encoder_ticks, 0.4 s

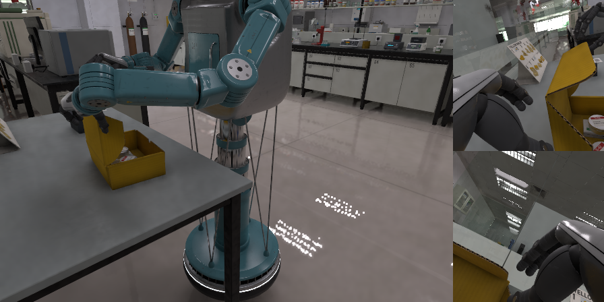R joints 8 45 -38 134 -38 -40 85, 456 -132 1070, 72 39 -57, 63 -1 78, 33, tips 11 9 125, 21 55 126, 4 59 127. L joints 53 29 -37 65 101 -73 -36, 536 130 1009, -28 -50 -82, -59 76 -27, 63, tips 15 -8 125, 21 -85 126, 4 -85 125. Torso joints 383. Base. Camera 667 912 1247, -53 -75 -41, -82 58 -1
2140,2555,1613,3574,1620,1598,3012,33,11,9,125,21,55,126,4,59,127,2648,2373,1630,2782,3198,1219,1643,63,15,-8,125,21,-85,126,4,-85,125,383,0,0,2048

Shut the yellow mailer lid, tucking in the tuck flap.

2111,2589,1651,3574,1616,1627,3046,32,11,9,125,21,54,126,4,59,127,2648,2372,1630,2781,3197,1219,1642,63,15,-8,125,21,-86,126,4,-86,125,384,0,0,2048
